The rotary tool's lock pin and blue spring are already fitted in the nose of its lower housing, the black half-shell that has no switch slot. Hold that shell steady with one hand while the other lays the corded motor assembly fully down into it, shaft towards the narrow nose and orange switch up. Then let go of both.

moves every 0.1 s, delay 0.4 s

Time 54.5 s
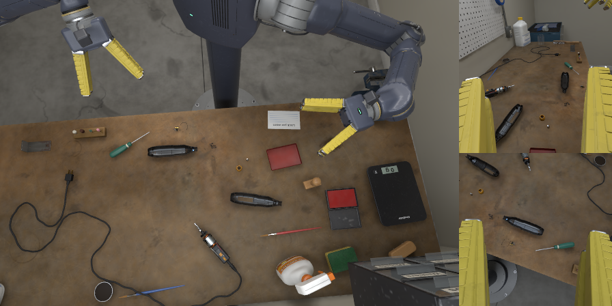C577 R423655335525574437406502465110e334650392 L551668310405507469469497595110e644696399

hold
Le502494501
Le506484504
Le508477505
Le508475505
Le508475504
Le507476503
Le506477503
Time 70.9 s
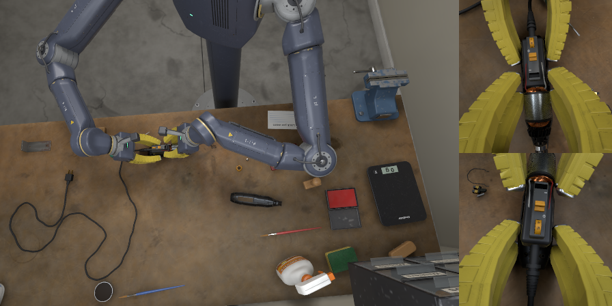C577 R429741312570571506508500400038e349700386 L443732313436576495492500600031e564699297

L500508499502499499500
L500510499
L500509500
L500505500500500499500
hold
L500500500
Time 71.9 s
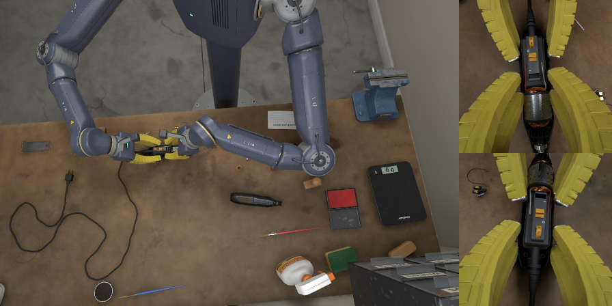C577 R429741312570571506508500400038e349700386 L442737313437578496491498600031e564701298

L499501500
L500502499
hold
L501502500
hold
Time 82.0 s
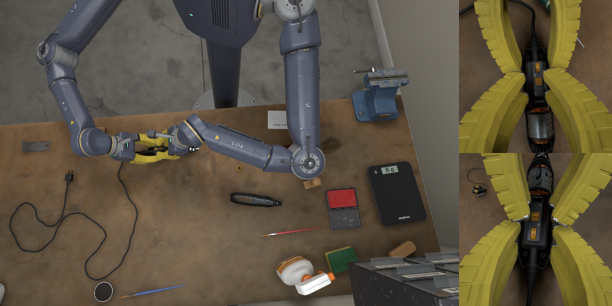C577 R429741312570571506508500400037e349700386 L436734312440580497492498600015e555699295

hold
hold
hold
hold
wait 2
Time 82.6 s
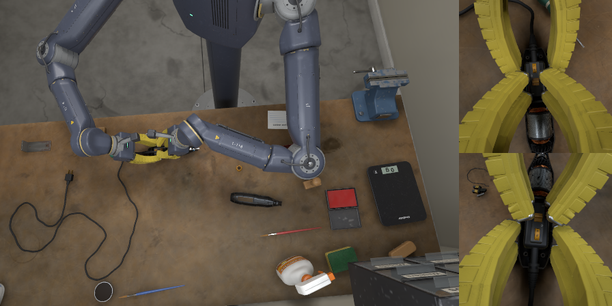C577 R429741312570571506508500400037e349700386 L436734312440580497492498600012e555699295

L500501500500500500527
hold
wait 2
L500500500
hold
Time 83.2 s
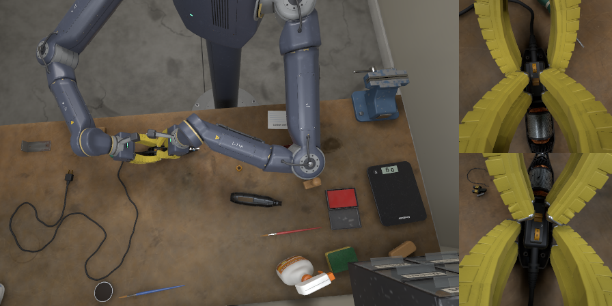C577 R429741312570571506508500400037e349701386 L436734312440580496492498600011e555699295

hold
hold
hold
hold
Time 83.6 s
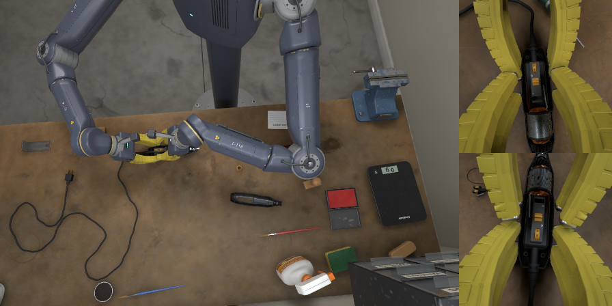C577 R429741312570571506508500400037e349701386 L436734312440580497492498600040e555699295

R500500500500500500527 L500497500500500500515
L501493500
L504480500
L507468500500500500540
R500498500 L512457500500500500533
R499493500 L515454501500500500540
R496482500 L516459501500500500534
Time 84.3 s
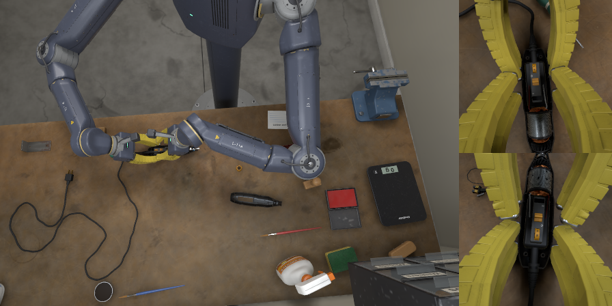C577 R429741312570571506508500400044e349700386 L436733313440580497492498600040e555698295

R492471499500500500522 L514470501e510478496
R486461498 L510483501
R483458499500500500540 L505492501
R481463499500500499540 L502498500
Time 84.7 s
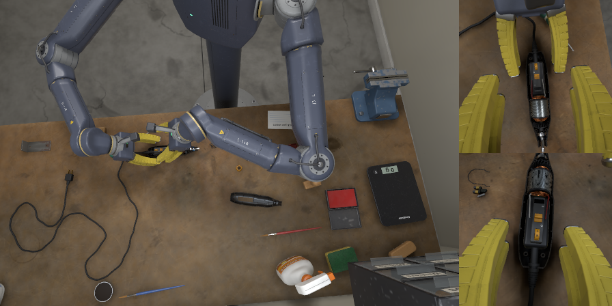C577 R429740312570571506508500400065e349700386 L440717313439579496491498600089e558686291

R483473499500500499540e494487501
R488485499501500500536
R494492499
hold
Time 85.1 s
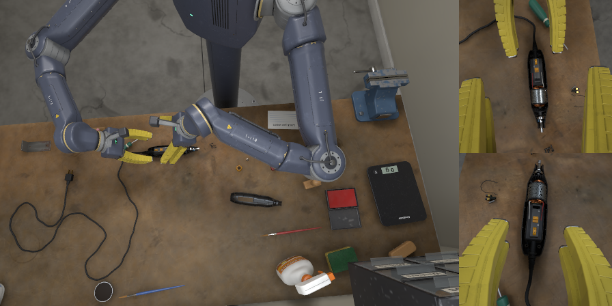C577 R424726312570571505508500400065e345692386 L445708313440580496491498600110e561679290

hold
hold
hold
hold
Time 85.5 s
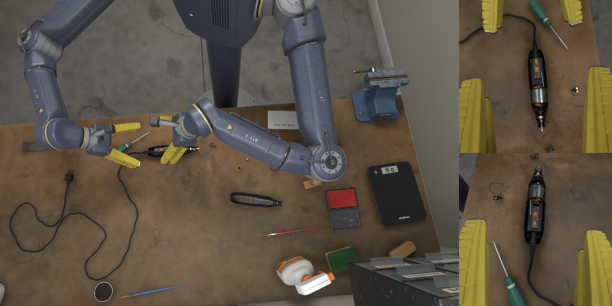C577 R418718311570571505507500400106e343688386 L445708313440580496491498600110e561679290

hold
hold
hold
hold
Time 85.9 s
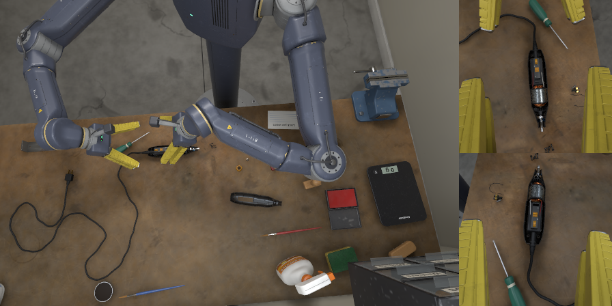C577 R418718311570571506508500400110e343688386 L445708313440580496491498600110e561679290

hold
hold
hold
hold
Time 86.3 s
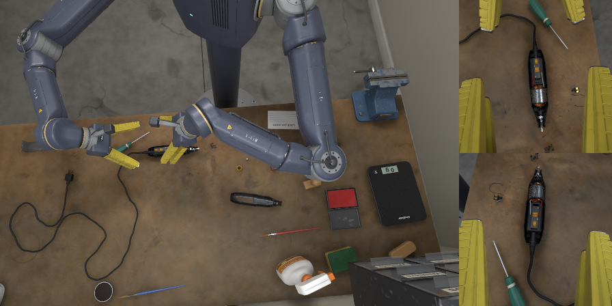C577 R418718311570571506508500400110e343688386 L445708313440580496491498600110e561679290

done
